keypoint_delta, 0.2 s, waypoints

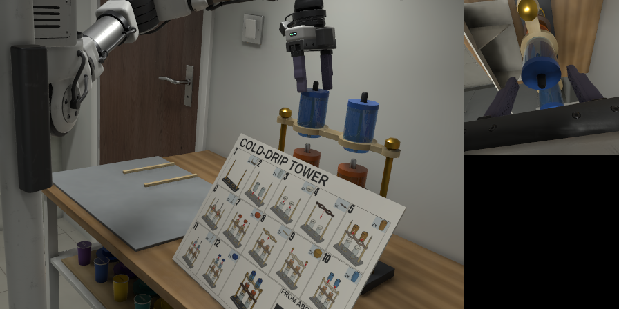R 190 174 1080, 18 97 -19, 73 0 68, 75. Base. Camera 548, 2 30 95, 100 -8 0

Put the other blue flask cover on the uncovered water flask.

R498473498
